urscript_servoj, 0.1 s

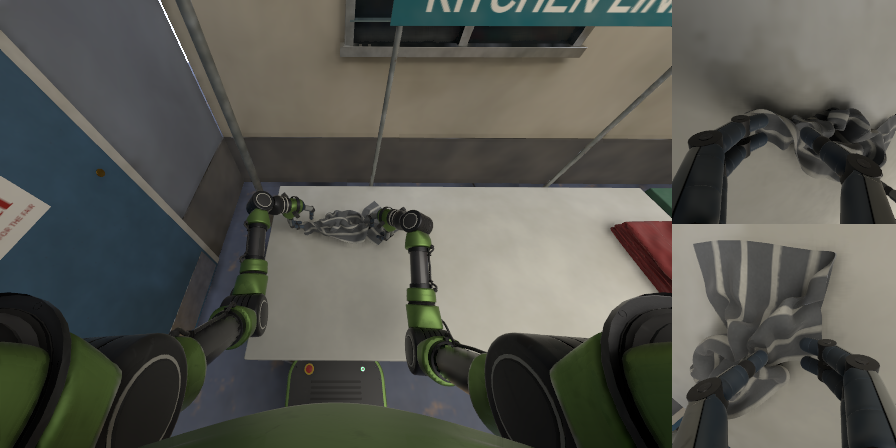R joints 4 7 99 41 -63 131, 607 -165 834, 24 18 -95, -72 -62 -30, 35, tips 0 -26 146, 12 25 147, -12 25 147. L joints 4 19 81 55 -75 111, 651 127 835, 17 -29 -94, 43 -84 34, 34, tips 0 26 145, 12 -25 146, -12 -25 146. Torso joints 598. Base. Head 0 55. Camera 106 0 1593, 57 0 -82, 0 -100 0
servoj([0.0688, 0.1143, 1.7254, 0.7104, -1.1072, 2.2783]) # right
rq_move(185) # right
set_thumb([0.000, -0.026, 0.146]) # right
set_index([0.012, 0.025, 0.147]) # right
set_middle([-0.012, 0.025, 0.147]) # right
servoj([0.0613, 0.3300, 1.4208, 0.9557, -1.3006, 1.9294]) # left
rq_move(186) # left
set_thumb([0.000, 0.026, 0.145]) # left
set_index([0.012, -0.025, 0.146]) # left
set_middle([-0.012, -0.025, 0.146]) # left
set_torso([0.598])
set_base([0.000, 0.000, 0.0000])
set_head([-0.0001, 0.9597])

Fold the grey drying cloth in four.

servoj([0.0204, 0.1956, 1.6859, 0.5597, -1.2491, 2.3776]) # right
set_middle([-0.012, 0.026, 0.147]) # right
servoj([-0.0043, 0.3965, 1.3974, 0.7611, -1.3999, 2.0121]) # left
rq_move(185) # left
set_index([0.012, -0.025, 0.147]) # left
set_head([-0.0007, 0.9569])
